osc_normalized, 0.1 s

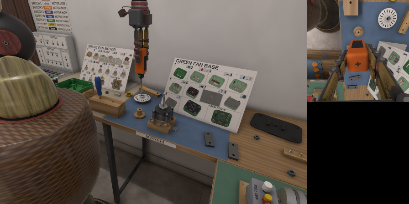R 407 -205 320, 1 -2 -100, 100 -5 1, 41. Base. Camera -242 -489 484, 83 28 -48, 33 -94 3

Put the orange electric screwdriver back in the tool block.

[-0.012, 0.146, 0.005, 0.000, 0.000, 0.000, 0.52, 0.000, 0.000, 0.000]
